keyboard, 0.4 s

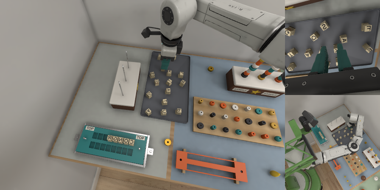R 95 457 368, 0 100 0, 14 0 99, 24. Base. Head 11 64. Camera 1349, 0 90 43, 100 0 0

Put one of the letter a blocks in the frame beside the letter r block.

> d4 f31 w26
